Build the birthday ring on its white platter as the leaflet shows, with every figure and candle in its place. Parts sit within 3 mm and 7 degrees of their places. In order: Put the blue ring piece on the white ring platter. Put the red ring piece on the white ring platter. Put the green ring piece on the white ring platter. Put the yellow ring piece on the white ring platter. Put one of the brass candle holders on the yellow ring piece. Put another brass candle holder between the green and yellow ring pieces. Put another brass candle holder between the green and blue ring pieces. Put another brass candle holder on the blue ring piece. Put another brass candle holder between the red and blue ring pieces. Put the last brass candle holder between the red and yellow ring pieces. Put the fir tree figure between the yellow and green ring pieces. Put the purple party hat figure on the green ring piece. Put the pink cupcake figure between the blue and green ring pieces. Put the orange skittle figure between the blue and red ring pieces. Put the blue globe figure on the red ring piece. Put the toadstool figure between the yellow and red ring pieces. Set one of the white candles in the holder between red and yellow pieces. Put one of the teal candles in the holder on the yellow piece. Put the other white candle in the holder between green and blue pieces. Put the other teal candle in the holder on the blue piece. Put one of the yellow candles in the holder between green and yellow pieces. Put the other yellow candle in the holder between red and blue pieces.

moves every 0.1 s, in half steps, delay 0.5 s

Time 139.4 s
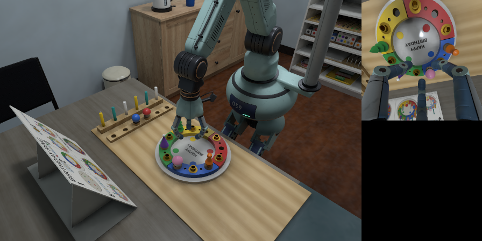C540 R503652419500600500499500400046t500469646i527516646m473516646e547530467

R401524589501504503500
R401528589502504501500
R410530582502504501500
R430534563499504502500
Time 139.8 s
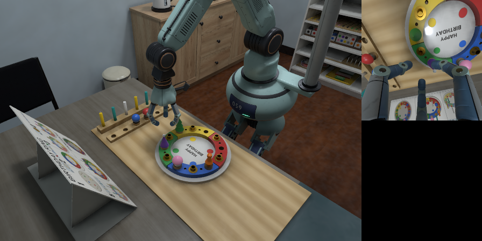C540 R481654439501600500496500400046t500469646i527516646m473516646e537534473

R452534543
R473532523
R489524509
hold
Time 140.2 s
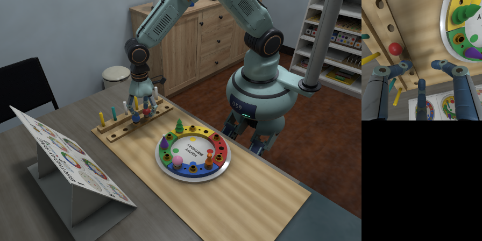C540 R461659458501600500493500400047t500469646i527516646m473516646e524542479

hold
hold
R500514500
R500530500
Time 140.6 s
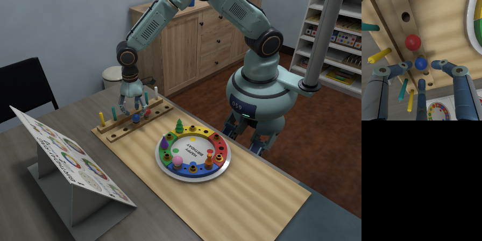C540 R453666464500600500492500400047t500469646i527516646m473516646e518547481

R500542500
R500546500
R500540500t500503499i496498499m504497499
R501526498t500504500i496498500m504498500
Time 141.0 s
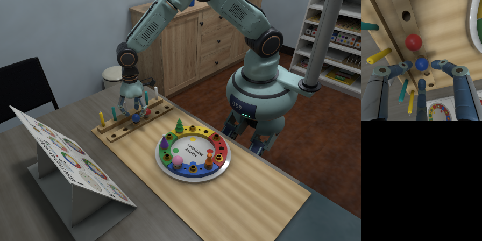C540 R454667464500600500492500400047t500469646i527516646m473516646e518548481

R501512498t500511500i490494500m510494500
R500504500t500510501i491495501m509495501
Rt500503500i498499500m501499500
Rt500504499i495497498m505497498
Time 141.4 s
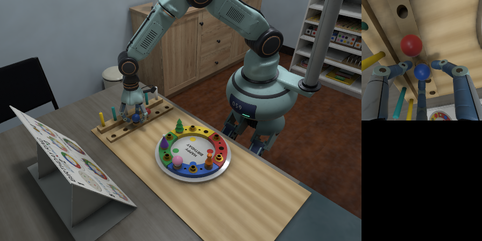C540 R454676464500600500492500400046t500469646i527516646m473516646e515552480

Rt500506497i491495495m509495495
R500498500t500507497
R500484500t500504498i494497498m506497498
R504466499m504498499
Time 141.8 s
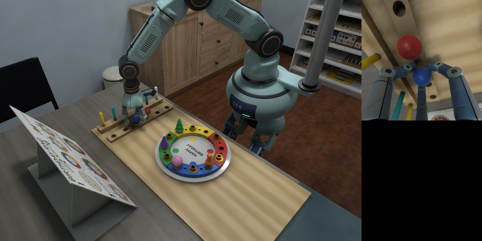C540 R454678464500600500492500400028t500478647i519511647m481511647e514554480

R515438492t500503499i494497498m505497498
R530420485t500504498i493496497m506496497
R561416470t500505498i492495496m508496496
R589426454t500506498m508496496
R609444445
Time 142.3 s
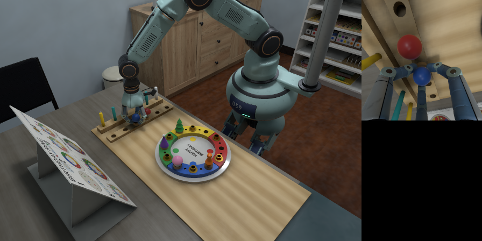C540 R454676464500600500492500400023t500481645i517510645m484509645e515551480

R621462441
R621478439501500498500i492495496
R624484438
R626492437
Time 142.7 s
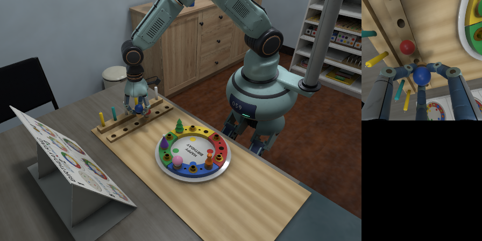C540 R463659459499600500492500400022t500481645i517510646m484509645e529537480

R626498437
R624504438
R626510437
R622526437
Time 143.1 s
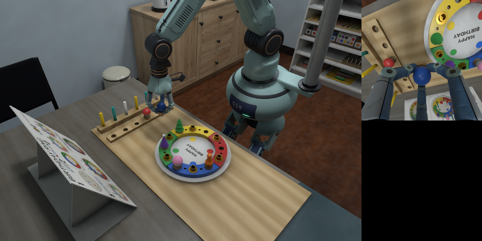C540 R489651447499600500491500400022t500481646i517509645m484509645e546527478

R614540441
R586556457
R553564473
R526556485
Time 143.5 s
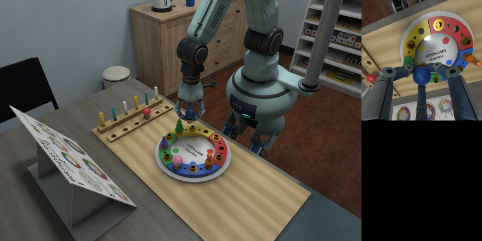C540 R516651433499600501492500400022t500481646i517509645m484509645e557523475

R508538494
R503520499
hold
hold
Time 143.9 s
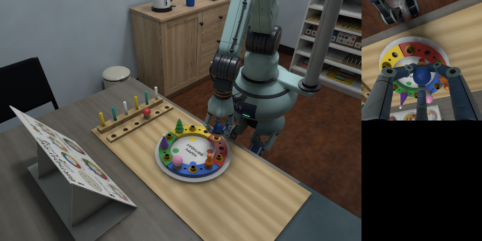C540 R538661423499600501492501400022t500481646i517509645m484509645e559527465

hold
R500502500
R500506500
R500510500
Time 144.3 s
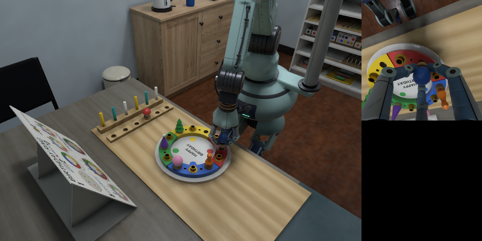C540 R540668421500600500492500400022t500481646i517509645m484509645e557529462

R498510499
R498508499
R500508500
R500508500
R500510500
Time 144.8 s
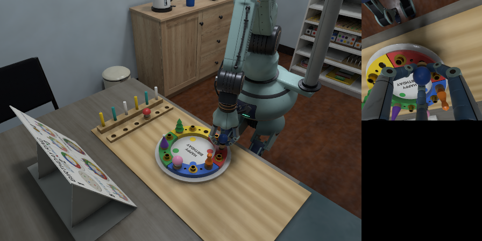C540 R540669421500600500492500400022t500481646i517509645m484509645e557530461

R500510500
R500510500
R500506500
hold
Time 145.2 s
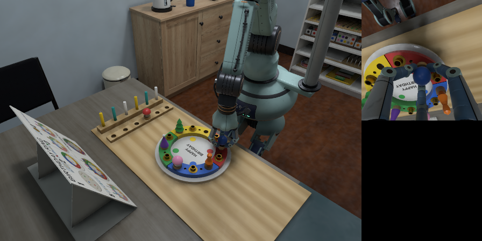C540 R540670421500600500492500400022t500481646i517509645m484509645e556531459

hold
Rt500503498i496497498m504498498
Rt500499500i499500500m501500500
Rt500498500i502501500m498501500
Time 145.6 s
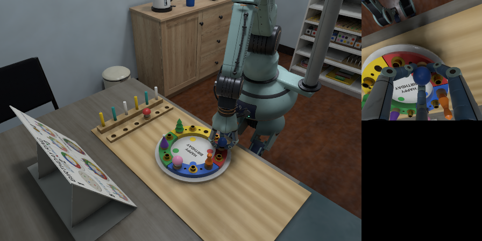C540 R540673421500600500492500400022t500481646i517509645m484509645e555532458

Rt500496500i504502500m496502500
Rt500490500i509505500m491505500
Rt500490501i509505501m491505501
Rt500493501i506504501
hold
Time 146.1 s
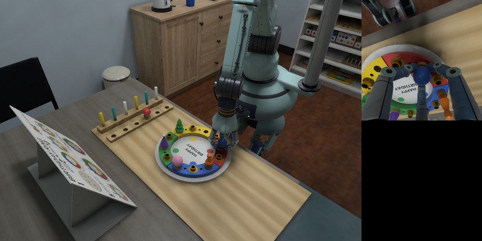C540 R540673421500600500492500400023t500480646i517510646m483509645e555532458

R500492500
R500478500
R496458505t500499500i501501500m499501500
R485438512500498500500
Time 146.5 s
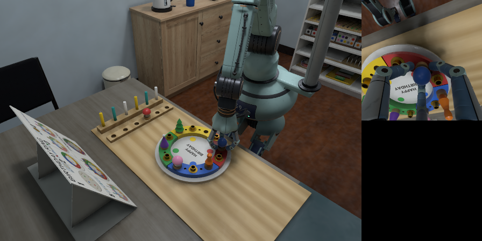C540 R540673421500600500492500400042t500471646i525514646m475514646e555532458

R461432529500496500500
R431442549502492501500i501500500
R410458563502490501500
R400478568500488500500
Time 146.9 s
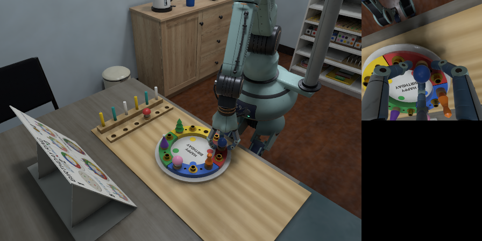C540 R540669422500600500492500400045t500469647i526515647m474515646e557529462

R399492570502488501500
R398500572502488501500
R396504573502488501500
R396508573502488501500
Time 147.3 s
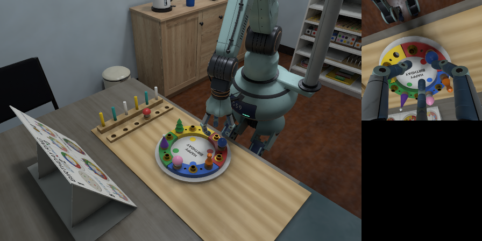C540 R529656429500600500496500400047t500468647i527516647m473516646e558523474

R396510573501488503500
R398514572501488503500
R398518572501488503500
R396522571501488503500
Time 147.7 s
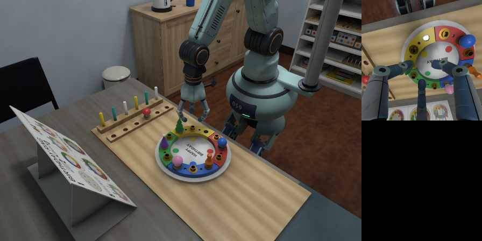C540 R510654443501600500504500400048t500468647i528516647m473516646e552524478

R407528564502490501500
R425532553502492501500
R450532536501494503500
R475532519501496503500
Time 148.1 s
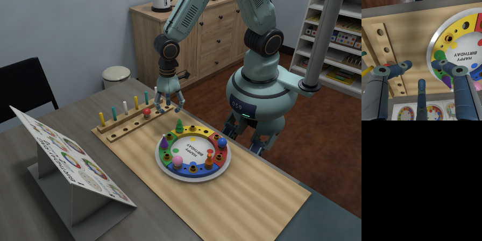C540 R485656460501600500514500401048t500468647i528516647m473516646e537530482

R490524505
hold
R500502500
hold
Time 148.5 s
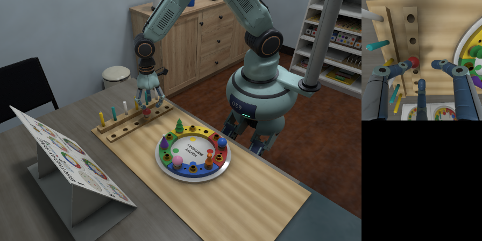C540 R466662473501600500521500402048t500468647i528516647m473516646e526538485

hold
R500516500
R500534500
R500550500
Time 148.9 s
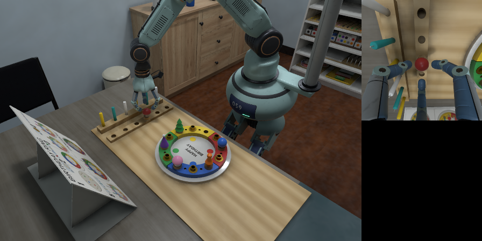C540 R464666474500600500523500403048t500468647i528516647m473516646e524540485

R498554499t500501500i499500500
R500544500t500504499i495497499m505497499
R500530500t500505500i496498500m504498500
R500514500t500503500i498499500m502499500
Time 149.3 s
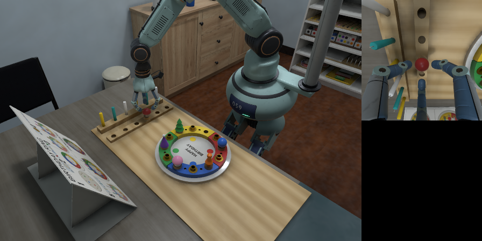C540 R464667474500600500523500403048t500468647i528516647m473516646e523540485

Rt500504499i495497499m504498499
R500500500t500504500i496498500m503498500
Ri496498500
Rt500503501i497498501m502499501
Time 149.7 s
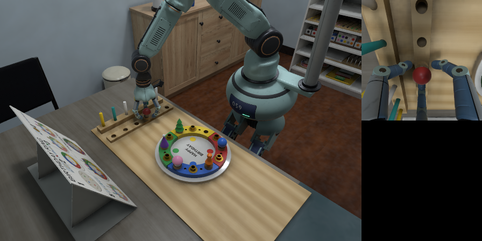C540 R464678474500600500523500403043t500471646i526515646m475515646e517547483

Rt500503501i497498501m503498501
Rt500503500i497498500m503498500
Rt500504499i495497498m504497499
Rt500507497i490494496m508495496
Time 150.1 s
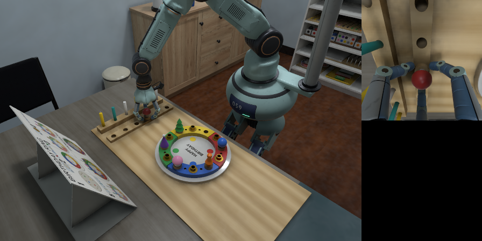C540 R464679474500600500523500403034t500476646i521512646m478513646e517548483

R500500500
R500484500i493496497m507496497
R503466499i493496497
R517442493
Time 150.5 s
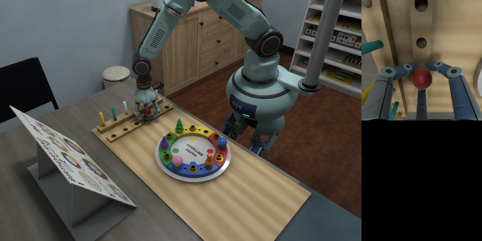C540 R464679474500600500523500403029t500479647i520511647m481511647e517548483

R535426484
R568428468
R597444454
R617462446
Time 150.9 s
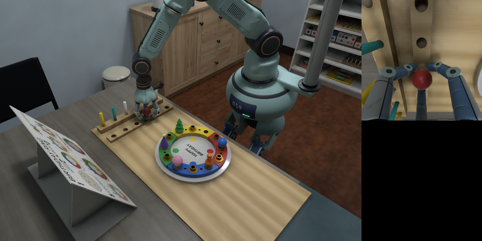C540 R464677474500600500523500403026t500480646i518510647m481510646e519545484

R624478444
R625490442
R625496440
R625508442
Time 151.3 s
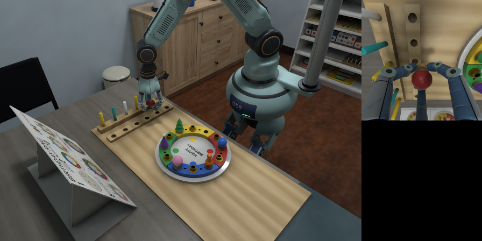C540 R475663469499600500522500403026t500480646i518510647m481510646e533532483

R619520445
R594536458
R563548470
R533546484
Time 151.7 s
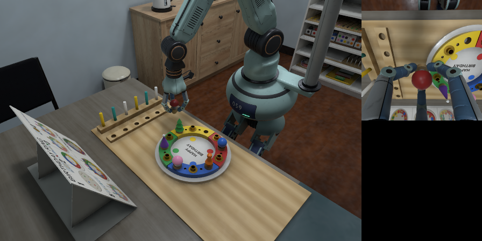C540 R502658457499600501522501403026t500480646i518510647m481510646e549524480

R513534492
R504518499
R502506501
hold
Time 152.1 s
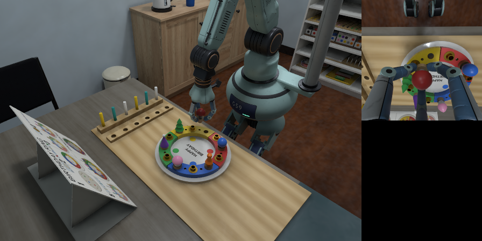C540 R524663447499600501523501403026t500480646i518510647m481510646e553524474

hold
R500502500
R500506500
R500508500
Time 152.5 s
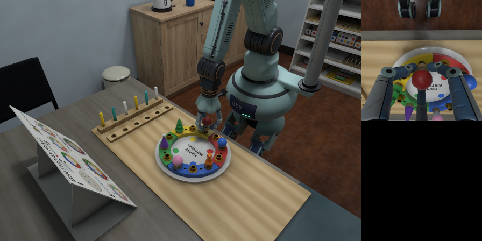C540 R527670445500600501523501403026t500480646i518510647m481510646e551527471

R500508500
R500508500
R500510500
R500510500
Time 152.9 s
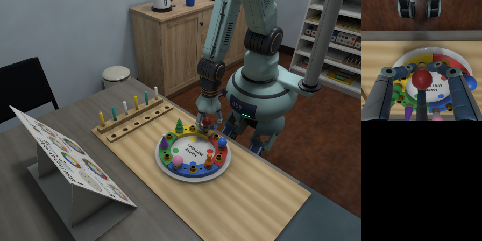C540 R527670445500600500523500403026t500480646i518510647m481510646e551527471

R500508500
R500508500
R500508500
R500508500
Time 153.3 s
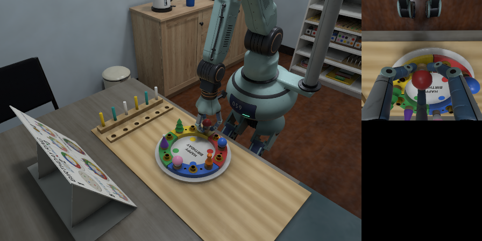C540 R527672445500600500523500403026t500480646i518510647m481510646e550528470

hold
R500500500
hold
hold
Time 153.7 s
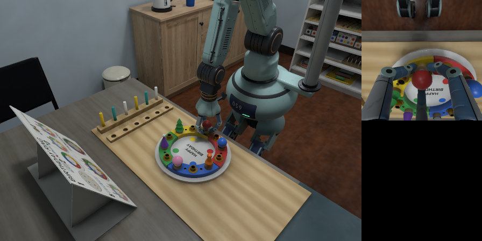C540 R527674445500600500523500403026t500480646i518510647m481510646e548530468

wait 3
Rt500505498i494496497
Rt500502499i497498499m503499499
Rt500499500i501500500m499500500
Rt500497500i502502500m497501500
Rt500495500i504503500m496502500
Rt500489500i510506500m491506500
Rt500491500m493505500
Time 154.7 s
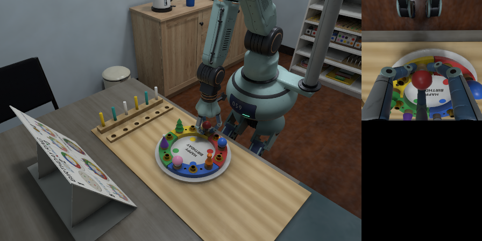C540 R527674445500600500523500403026t500480646i518510646m481510646e548530468

Rt500495500i508504500
Ri506503500m499501500
R500488500
R500470500
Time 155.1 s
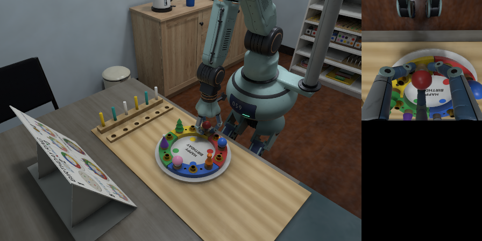C540 R527674445500600500523500403033t500475646i521512646m478512646e548530468

R500444500i498499500
R499422502t500503500m502499500
R473424529500508500500t500512500i490494500m510495500
R443442565500516500500i490494500m510494500
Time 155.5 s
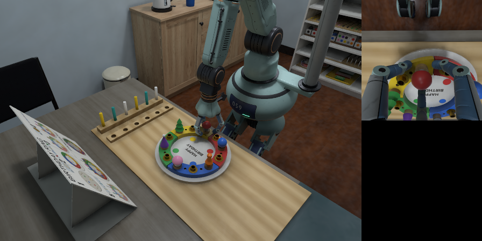C540 R527674445500600500523500403050t500468646i530517646m472516646e549529469

R420464589500522500500t500505500i490494500
R412482599502524501500t500503500i496498500
R411492603502524501500i496498500m502499500
R408494604502524501500t500504499i497499499m503498499
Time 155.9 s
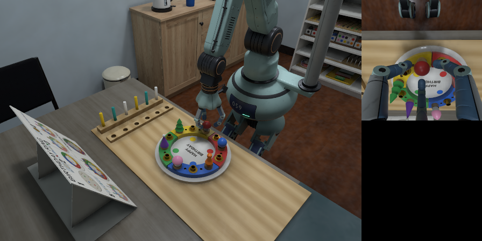C540 R527661446500600500522500402047t500470646i529517646m473515646e557521479

R408496604502526501500t500501500i498499500m501500500
R408498604502526501500
R408502604502524501500
R408504604504524501500
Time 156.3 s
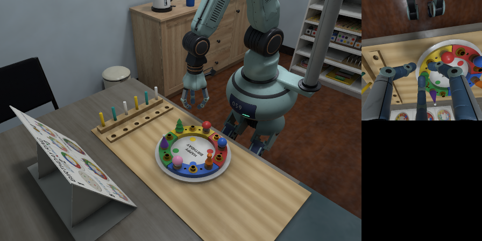C540 R512654463500600500508500400027t500478647i519511646m482510646e556519486

R422508590504522501500
R438514572502518501500
R456518549501512503500
R477520526501506503500
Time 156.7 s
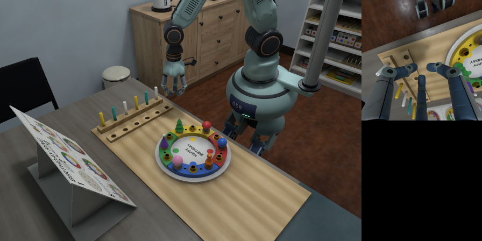C540 R490653488500600499487499401023t500481646i517510646m484510646e544523493

R490514511
R497508503
hold
hold
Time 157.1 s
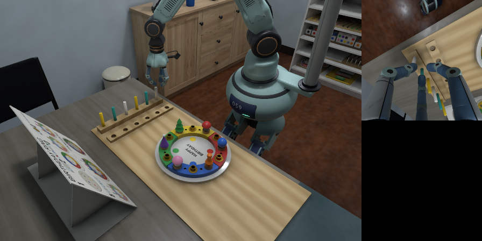C540 R474655506501600500472500404023t500481647i517510646m484510646e533529499

R500514500
R500530500
R500546500
R500552500
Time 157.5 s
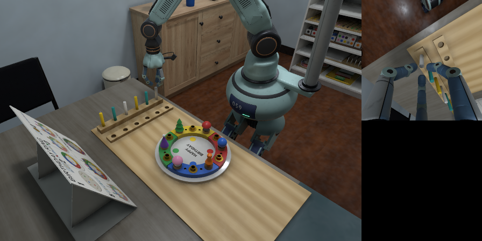C540 R472657508500600500471500404023t500481647i517510646m484510646e531530500

R502544501t500504498i496497498m504498498
R502528501t500505500i497498500m503498500
R500512500i497498501m503498501
R500504500t500503501i498499501
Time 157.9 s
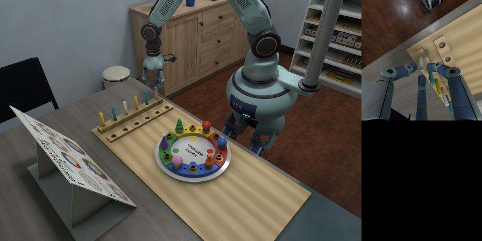C540 R472662508500600500471500404023t500481647i517510646m484510646e528533500

Rt500504500i496498500m503498500
Rt500504500i495497500m504497500
hold
Rt500502499i497498498m504498498
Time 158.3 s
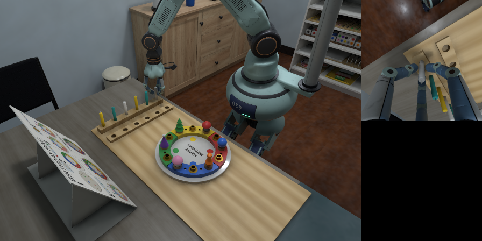C540 R473670508500600500471500404017t500484646i515508646m486508646e524537500

Rt500505497i493496495m508496495
R500498500t500508495i490494493m511494493
R500484500
R501466498i491495495
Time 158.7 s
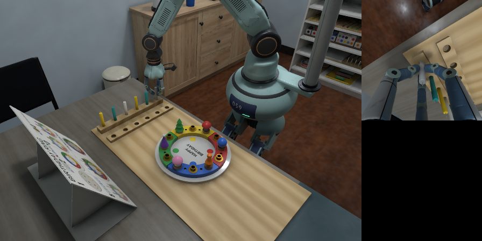C540 R472670508500600500471500404011t500488647i512507647m488507647e524537500

R506440494
R516422484
R541426453
R568442422
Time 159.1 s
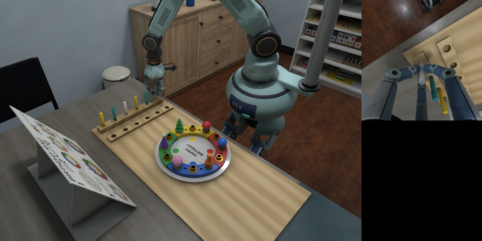C540 R472669508500600500471500404008t500489646i511506646m489506646e524536500

R583458403
R585474402
R588484399
R591488397
